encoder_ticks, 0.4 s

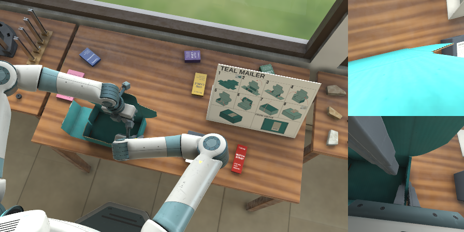R joints 81 23 -108 125 43 -87 110, 545 -59 38, 48 -1 -88, -3 -100 0, 8. L joints 105 15 -118 101 105 -54 71, 569 -21 124, -2 -19 -98, -9 -98 20, 0. Torso joints 686. Base. Camera 174 -322 1368, 36 10 -93, 25 -97 0
2972,2310,822,3465,2538,1058,3302,8,3247,2222,707,3193,3248,1436,2861,0,686,0,0,2048

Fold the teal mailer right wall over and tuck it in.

2969,2311,820,3463,2534,1062,3301,4,3227,2185,708,3157,3237,1450,2916,0,686,0,0,2048
